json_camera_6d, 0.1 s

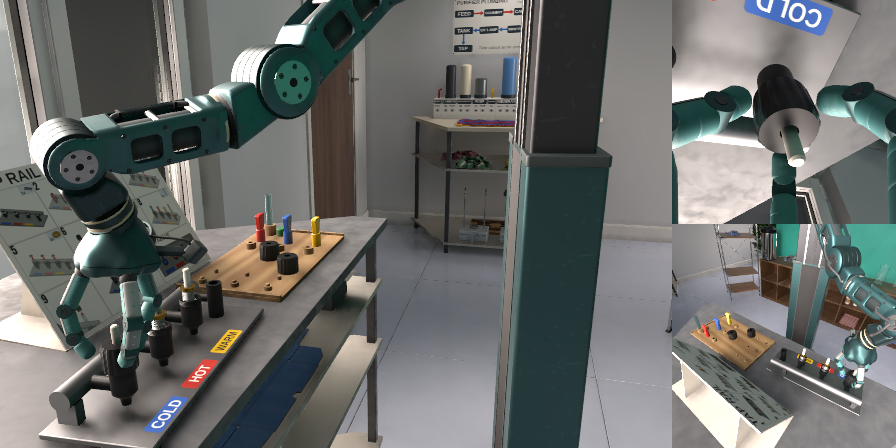R -267 149 710, -5 99 11, -40 8 -91, 50, tips 0 -33 152, 29 17 152, -29 17 153. Base. Camera 439, -3 -96 -29
{"arm": {"position": [-0.267, 0.149, 0.710], "rotation": [0.915, 0.091, -0.392, -0.400, 0.084, -0.913], "gripper": 0.050, "thumb": [0.000, -0.033, 0.152], "index": [0.029, 0.017, 0.152], "middle": [-0.029, 0.017, 0.153]}, "base": [0.000, 0.000, 0.000]}

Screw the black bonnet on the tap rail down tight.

{"arm": {"position": [-0.267, 0.149, 0.709], "rotation": [0.997, -0.046, 0.055, 0.060, 0.096, -0.994], "gripper": 0.050, "thumb": [0.000, -0.033, 0.152], "index": [0.028, 0.016, 0.152], "middle": [-0.030, 0.017, 0.152]}, "base": [0.000, 0.000, 0.000]}
